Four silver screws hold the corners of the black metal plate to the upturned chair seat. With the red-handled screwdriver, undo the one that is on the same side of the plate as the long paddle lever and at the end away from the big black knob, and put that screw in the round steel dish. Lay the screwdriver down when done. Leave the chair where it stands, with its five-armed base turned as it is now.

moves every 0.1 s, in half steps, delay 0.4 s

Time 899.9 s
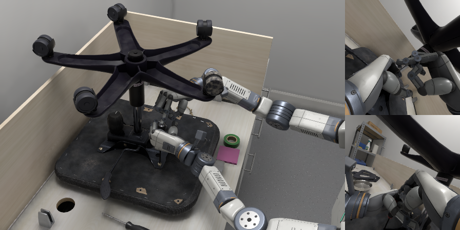C539 R500698482456570443432433470000t521544580i517551625m506544574r490540566l478539560e595702501 L497705497488494599599509512019t515501625i517466569m506465574r490461606l474448607e557707393

Lt501500500i499498505
Ri499503500 Lt500499500i498499500
L500500500500500500500i498500496
L504500501500508500500i500501495
L506500499500516500500t500501500
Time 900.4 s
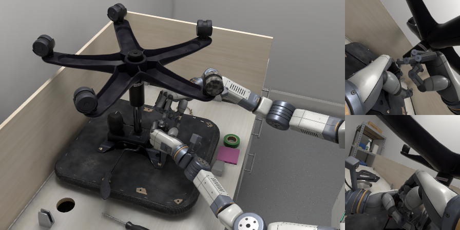C539 R500698482456570443432433470000t521544580i517551625m506544574r490540566l478539560e595702501 L499706497497495600600509503020t515501624i521465579m506465574r490461606l474447607e557708392

L504502499500512500500t500501500i501502496
Ri499503500 Lt500501500i501502495
Lt500499500
Lt500499500i500501497
Li499498497m499498496
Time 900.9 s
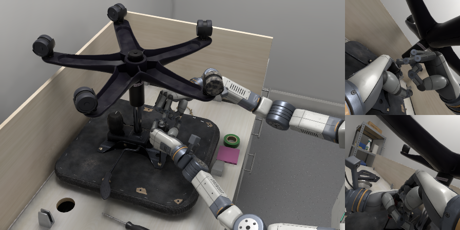C539 R500698482456570443432433470000t521544580i517550625m506544574r490540566l478539560e595702501 L500705497503494600600510497019t515500624i519465575m506465574r490461606l474447607e557709392

Lt500501500i499497499m499499495
Lt500501500m499499495
L498502500500500500500t500501500m500499495
Lt500499500m500499494
Lm500499494
Lm499499494
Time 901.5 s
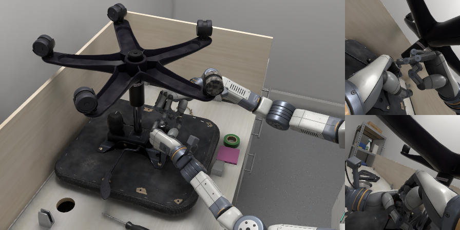C539 R500698482456570443432433470000t521544580i517550625m506544574r490540566l478539560e595702501 L500705497505494600599510495020t515500624i519465570m506464570r490461606l474447607e557710392

Lt500501500i499499499
Li499498499m499498496
Lt500501500m500497498
hold
hold
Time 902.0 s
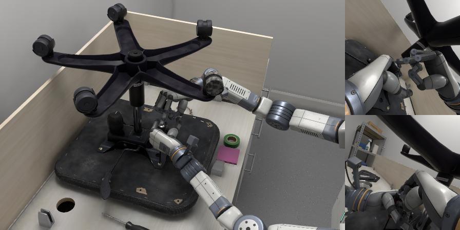C539 R500698482456570443432433470000t521544580i517551625m506544574r490540566l478539560e595702501 L500706497505495600599509495020t515499625i519464570m505465566r490461606l474447607e558710392

L496500499500490500500
L492500500500480500500
L492500500500476500500
L490502500500472500500
L480502499500454500500e511488538
L472502497500434500500e528488571
L475502494500436500500e540492582
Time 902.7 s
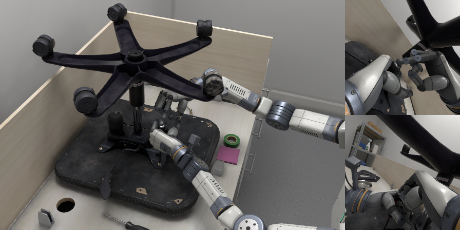C539 R500698482456570443432433470000t521544580i517551625m506544574r490540566l478539560e595702501 L499706497496495600599509505022t515500625i518462569m505464567r490461606l474447607e557709393

L481502493500448500500e546488581
L483504492500458498500e552480581
L491502496500474500500
hold
L500502500502500500500
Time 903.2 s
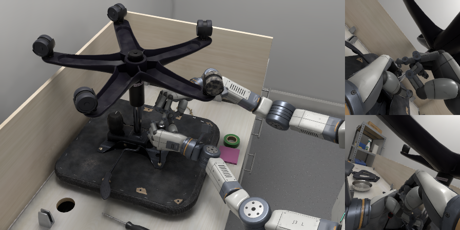C539 R500698482456570443432433470000t521544580i517550625m506544574r490540566l478539560e595702501 L492706496455495589589510545022t515500625i518462569m505464567r490461606l474447607e563707405

L500502500
hold
Lt500499500i500502503m500501505
Lm500500506
Lt500502500i500502504m500499508
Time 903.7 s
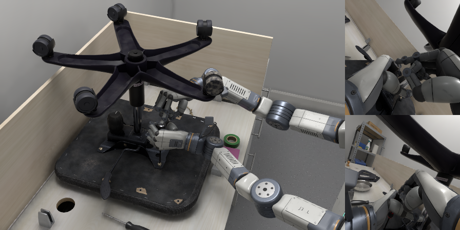C539 R500698482456570443432433470000t521544580i517550625m506544574r490540566l478539560e595702501 L489706494439495579578509562022t515500625i518462569m505464567r490461606l474447607e570704416

Lt500502500i500501503m500500506
Lt500500499m500502503
Lt500498500i501501500m500502500
hold
Lt500501500m500500498
